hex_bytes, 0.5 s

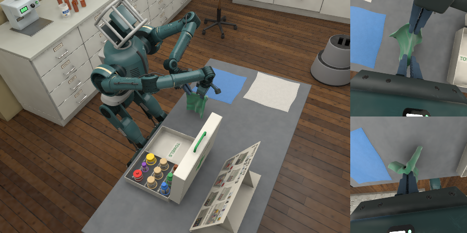R 66 1183 1219, -13 97 21, -50 12 -86, 3. L -6 1183 1258, 46 87 -15, -49 11 -86, 10. Base. Camera 1343, -6 74 67, 100 8 0

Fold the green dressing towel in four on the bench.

84882B902B2180675BFFF7738318F8AD180098CF37800800800
